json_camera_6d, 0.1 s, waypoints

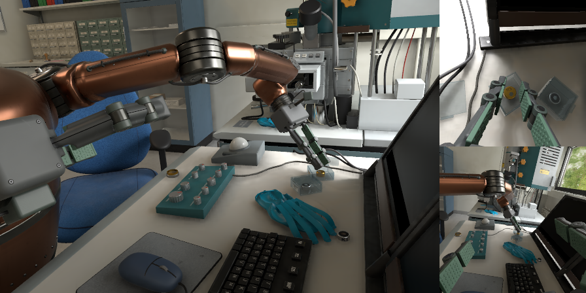R -121 -22 437, 50 -26 83, 76 -31 -56, 138. L 284 38 984, 52 83 -21, -71 29 -64, 27. Camera 440, -7 -94 -34
{"right": {"position": [-0.121, -0.022, 0.437], "rotation": [-0.405, -0.913, -0.041, 0.765, -0.314, -0.563], "gripper": 0.138}, "left": {"position": [0.284, 0.038, 0.984], "rotation": [0.472, -0.478, -0.741, -0.714, 0.286, -0.640], "gripper": 0.027}}

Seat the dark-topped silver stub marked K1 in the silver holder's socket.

{"right": {"position": [-0.117, -0.011, 0.407], "rotation": [-0.406, -0.913, -0.041, 0.765, -0.314, -0.563], "gripper": 0.138}, "left": {"position": [0.281, 0.003, 0.961], "rotation": [0.473, -0.477, -0.741, -0.713, 0.287, -0.640], "gripper": 0.027}}
